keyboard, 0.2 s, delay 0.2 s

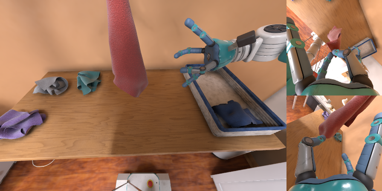R 112 160 275, -97 25 -1, -1 -1 100, 63, tips 0 -37 124, 98 0 107, 0 39 123, -98 0 107. L -65 -45 261, 0 100 0, -14 0 99, 0, tips 0 3 121, 98 0 107, 0 -10 123, -99 0 106. Base. Head 0 48. Camera 354, 0 74 67, 100 0 0

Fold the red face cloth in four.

R> a4 r1 x1 L> a1 s1 e6
